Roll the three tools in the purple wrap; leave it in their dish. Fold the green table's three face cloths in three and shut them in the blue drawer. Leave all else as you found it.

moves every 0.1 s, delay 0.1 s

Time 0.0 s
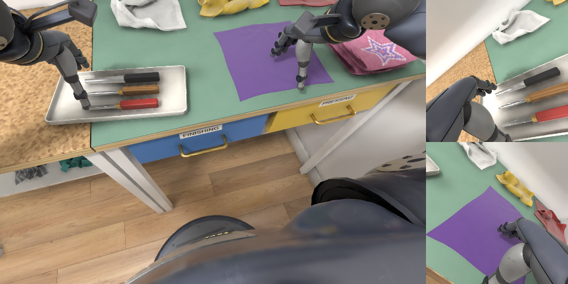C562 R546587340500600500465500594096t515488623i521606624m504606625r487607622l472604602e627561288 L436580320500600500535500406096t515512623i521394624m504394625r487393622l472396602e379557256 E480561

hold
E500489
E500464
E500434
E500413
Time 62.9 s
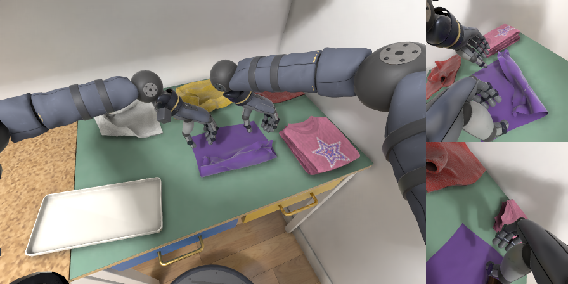C552 R536624353508598481594498534033t515523624i521571625m504571625r488572621l472574609e567547307 L493624338509598481406502466035t515478624i521428625m504428625r487428621l472426609e399570299 E505552

hold
R497503512503500501500 L497503511503500501500
R493505523507500502500 L494506522507500502500
R492507525508500502500 L493507525508500503500
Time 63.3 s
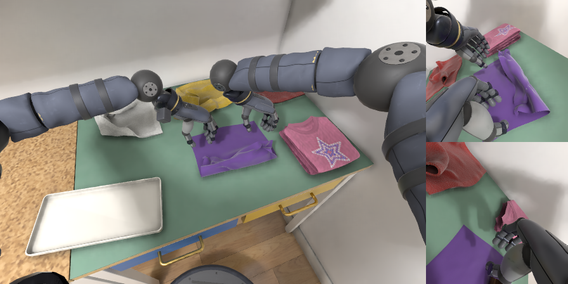C552 R535625357507598484594498534033t515523624i521571625m504571625r488572621l472574609e564549308 L492625342507598484406502466035t515478624i521428625m504428625r487428621l472426609e399571300 E505552

R493508522508500503500 L493507522508500503500
R495508517509500503500 L495507516509500503500
R497507512509500503500 L497508511508500503500e501497501
R498508507506500502500 L498508506506500502500
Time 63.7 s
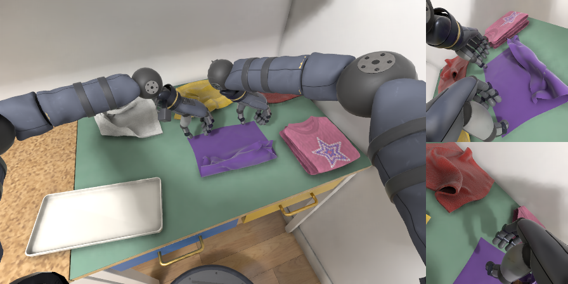C553 R532628366503600497594498534033t515523624i521571625m504571625r488572621l472574609e562552308 L490628350503600496406502466035t515478624i521428625m504428625r487428621l472426609e401571300 E505552

R499509503 L498509504
R499510502501500500500 L499511502
R499510501 L500510501
R500506500 L500506500
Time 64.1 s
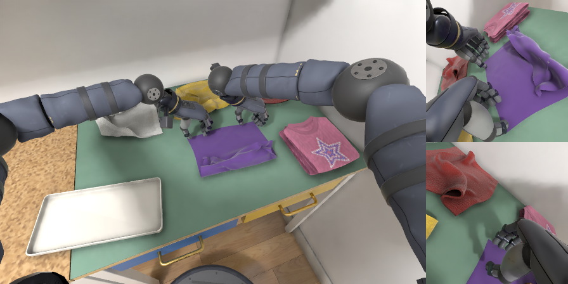C553 R532633368502600501594498534033t515523624i521571625m504571625r488572621l472574609e561555308 L489633352502600500406502466035t515478624i521428625m504428625r487428621l472426609e401572300 E505552

hold
hold
R500500500
hold
R500501500 L500501500
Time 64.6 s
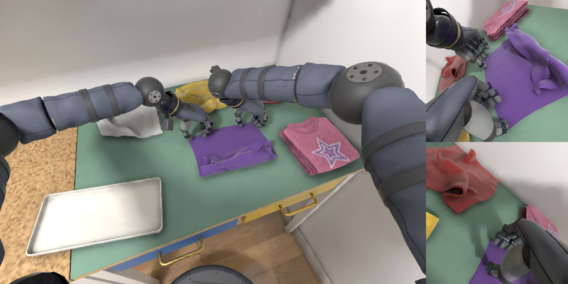C552 R531634368502600501594498534033t515523624i521571625m504571625r488572621l472574609e560555308 L489634352502600500406502466035t515478624i521428625m504428625r487428621l472426609e401573300 E505552

R500502500 L501502500
R499503500 L501503500
R499503500 L501503501
R500503499 L500503501
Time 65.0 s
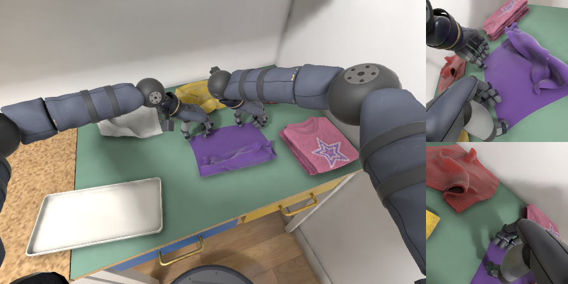C552 R531635368502600501594498534033t515523624i521571625m504571625r488572621l472574609e560556308 L489635353502600500406502466035t515478624i521428625m504428625r487428621l472426609e402573301 E505552

R500503499 L500502500
L500501500
Rt500499501
hold
Lt500500501
Rt500503500i500497500m500496500r500497500l500496500 Lt500497500i500504500m500504500r500504500l500505500
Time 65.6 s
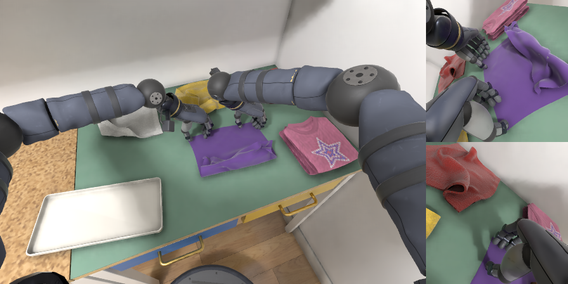C552 R531635368502600501594498534033t515523624i521571625m504571625r488572621l472574609e560556308 L489635353502600500406502466034t515478624i521428625m504428625r487428621l472426609e402574301 E505552

R499501500t500505500i500496500m500495500r500496500l500495500 L502501501t500496500m500505500r500505500
R498501499t500505500i500496500m500495500r500496500l500495500 L503501501t500495500i500505500m500505500r500505500l500505500
R497501499t500505500i500496500m500495500r500496500l500495500 L503501501t500496500i500505500m500505500r500505500l500505500
R497501499t500505500i500496500m500495500r500496500l500494500 L503501501t500496500i500505500m500505500r500505500l500505500
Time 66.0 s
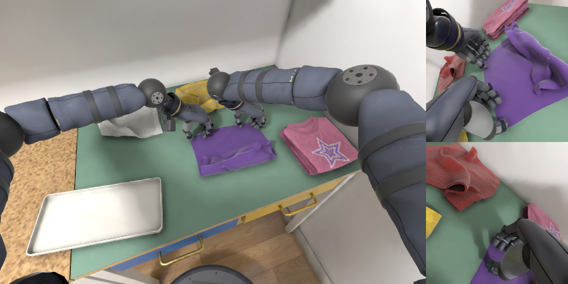C552 R531635368502600501594498534024t515527624i521567625m504566625r488568621l472568609e560556308 L490635353502600500406502466026t515474624i521433625m504434625r487434621l472432609e403574301 E505552

R497501499t500504500i500496500m500495500r500496500l500494500 L504501501t500496500i500505500m500505500r500505500l500505500
R497501499t500504500i500496500m500495500r500496500l500494500e500506500 L504501501t500495500i500505500m500505500r500505500l500505500
R497501499t500504500i500496500m500495500r500496500l500494500e501508500 L504501501t500495500i500505500m500505500r500505500l500505500
R498501499t500504500i500495500m500495500r500496500l500494500e501507500 L504501502t500495500i500505500m500505500r500505500l500505500
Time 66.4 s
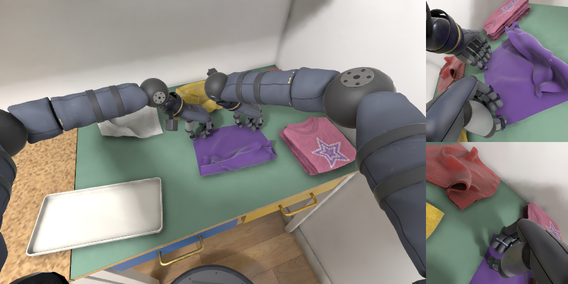C552 R529635367502600501594498533011t515534624i521561625m504559625r488562621l472560610e559558308 L491635354502600500406502466013t515469624i521441625m504441625r487441622l472440609e404574302 E505552

R498501500t500504500i500495500m500495500r500496500l501494500 L503501502t500495500i500505500m500505500r500505500l501505500
R498501500t500504500i500495500m500495500r500496500l501494500 L503501501t500495500i500505500m500505500r500505500l501505500
Rt500504500i500495500m500495500r500496500l500494500 Lt500495500i500506500m500505500r500505500l500505500
Rt500504500i500495500m500495500r500496500l500495500 Lt500495500i500506500m500505500r500505500l500505500
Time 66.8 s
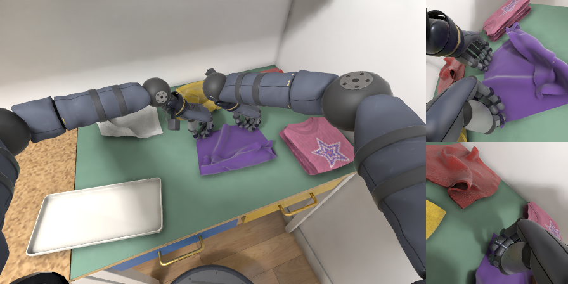C552 R528635367502600501594498534000t515538624i521555626m504552626r488557621l472552610e559559308 L492635354502600500406502466002t515464625i521447626m504447626r487447622l472446609e405574303 E505552

R500501500t500505500i500495500m500495500r500496500 Lt500494500i500506499m500505500r500505500l500505500
Rt500505500i500494499m500496499r500496500 Lt500494500m500505500r500504500
Rt500506500i500494499r500495500 Lt500493500i500503499
R501498500t500506499r500495500 L500498500501500500500t501492499
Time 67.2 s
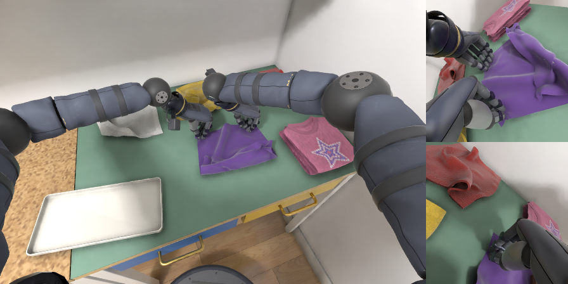C552 R528635367502600501594498534000t515541625i521552626m504548626r488551621l472549610e559559308 L493635354502600500406502466000t514460626i521450626m504452626r487452622l472451609e405574303 E505552

R501493499501500501500t500510497i499494498m500497499r500495500 L500494500t501490496i499506498m500503498
R501489498502500501500t502521491i498489495m500494497r500497500 L501489499502500501500t502478492i498512495m501506497
R501487497502500501500t504530485i498484493m501491495 L502487497t504468486i498518492m501508495
R501488496502500501500t504530485i499483492 L501488496502500501500t504468485i498518491m501508495
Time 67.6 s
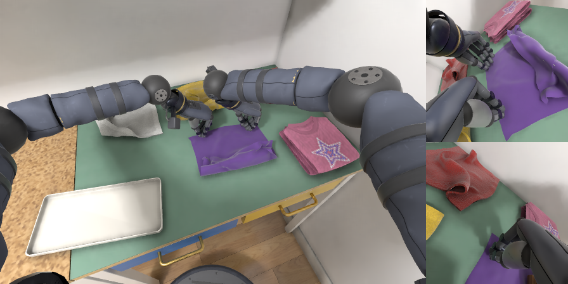C552 R528631366501600503594498534000t514543625i520550625m504547625r487547622l472549610e562556308 L493631353501600502406501466000t514457625i520450626m504453626r487453622l472451609e404572302 E505552

R501489496t501500500i501501500m500503500r500504500l500502500 L501489496502500500500t505469486
R502489496502500500500t501499500l500504500 L502490496502500500500t501501500i500500499m500497500r500496500l500496500
R502490495502500501500t501504498i500496498m499501499 L502490495502500501500t501502500i499500500
R502490494t501510497i499493498m500498499 L502490494r500497500
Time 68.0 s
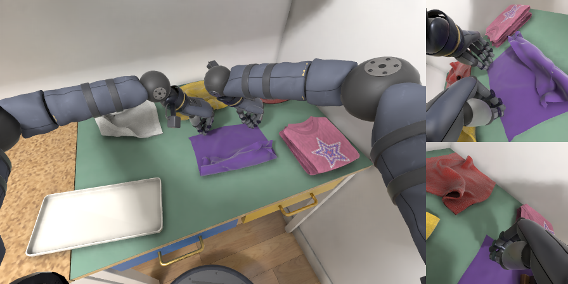C553 R529627364500600506594498533000t515543624i521552626m504550625r487551622l472552610e566552307 L493627352500600506406502466000t514457625i522447626m504450626r487450622l472448609e403570302 E505552

R502490494501500501500t501506498i499495498m500499499 L502490493501501501500t501493497i499506498m500501499
R501493495501500500500t501503499i500497499 L502493495501500500500t501495498i499504498e498494500
R501497498t501501499i500498499m501500500 L501497498501500500500t501498499i500503499m500500499e498495500
Rt501503499i500497499m500499500 Lt501497499
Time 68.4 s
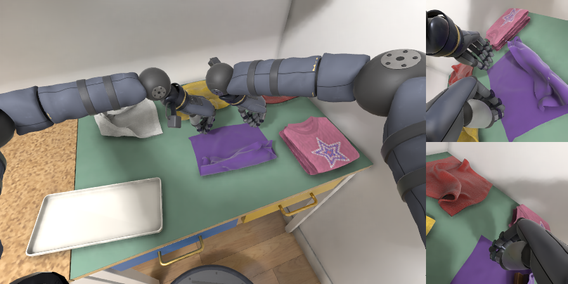C552 R529624363499600507594498533000t514543624i521552626m504550625r487551622l472553610e568550307 L494624350499600507406502466000t514457624i521448626m504450625r487449622l472447609e402568302 E505552

hold
hold
hold
Rt500503499
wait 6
R500501500 L500501500
R501503502t500500499i500501500m500503500r500503500l500503500 L498503501499500500500t500500499i500499500m500498501r500497500l500498500
